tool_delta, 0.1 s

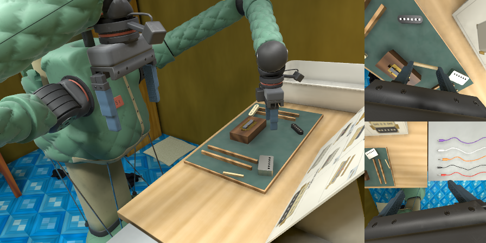R -109 186 448, 0 100 0, -47 0 -88, 110. L 231 423 777, 1 100 0, -7 0 -100, 59. Camera 515, -6 45 89, 99 13 0

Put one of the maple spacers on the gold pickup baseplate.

R500500500500500500500 L480479499500499518490
